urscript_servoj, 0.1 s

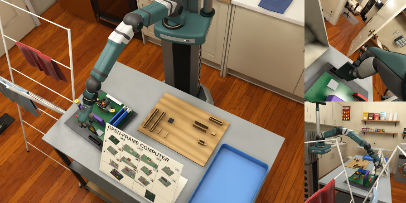R joints 20 62 57 23 2, 783 -246 153, 3 1 -100, 93 -37 2, 2, tips 15 38 124, 20 54 126, 3 55 125. Torso joints 750. Base. Camera 1435 451 1547, -51 -25 -82, -32 94 -9
servoj([0.3493, 1.0826, 0.9974, 0.3954, 0.0329])
rq_move(249)
set_thumb([0.015, 0.038, 0.124])
set_index([0.020, 0.054, 0.126])
set_middle([0.003, 0.055, 0.125])
set_torso([0.750])
set_base([0.000, 0.000, 0.0000])

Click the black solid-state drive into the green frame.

servoj([0.3307, 1.1680, 0.8724, 0.4243, 0.0391])
rq_move(255)
set_thumb([0.016, 0.052, 0.119])
set_index([0.020, 0.044, 0.122])
set_middle([0.004, 0.051, 0.123])
set_base([0.000, 0.000, 0.0001])
